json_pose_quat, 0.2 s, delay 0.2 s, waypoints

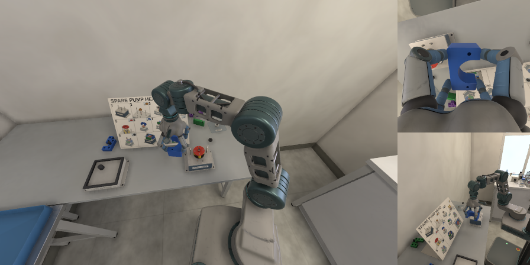R 369 361 1035, 0 1 -100, 60 80 1, 89, tips 0 -54 157, 55 0 157, 0 55 157, -54 0 157. Base. Head 12 49. Camera 17 179 1539, 65 13 -75, 20 -98 0
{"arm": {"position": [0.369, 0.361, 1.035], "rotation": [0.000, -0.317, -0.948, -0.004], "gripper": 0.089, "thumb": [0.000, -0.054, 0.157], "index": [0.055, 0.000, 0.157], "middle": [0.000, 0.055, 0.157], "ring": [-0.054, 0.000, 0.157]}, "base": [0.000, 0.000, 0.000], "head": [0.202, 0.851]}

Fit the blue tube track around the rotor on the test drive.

{"arm": {"position": [0.385, 0.315, 1.067], "rotation": [0.001, 0.084, -0.996, -0.001], "gripper": 0.074, "thumb": [0.000, -0.034, 0.153], "index": [0.023, 0.000, 0.149], "middle": [0.000, 0.023, 0.149], "ring": [-0.023, 0.000, 0.149]}}
